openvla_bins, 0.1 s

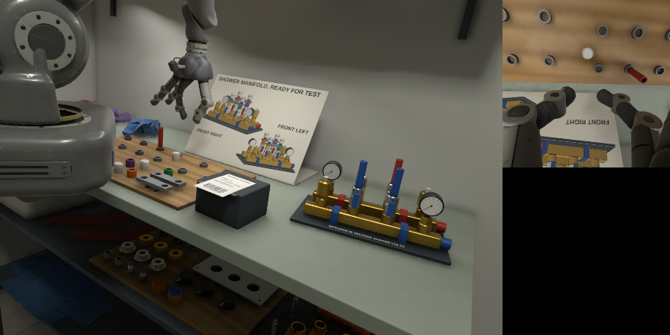R -184 -161 1044, -15 93 32, -82 -30 48, 30, tips 0 -28 175, 30 125 157, 0 26 178, -30 125 157. Camera 330, 12 -95 -30

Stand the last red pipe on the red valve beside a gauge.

112 126 137 127 128 128 51 128 128 128 128 128 128 128 128 128 128 128 128
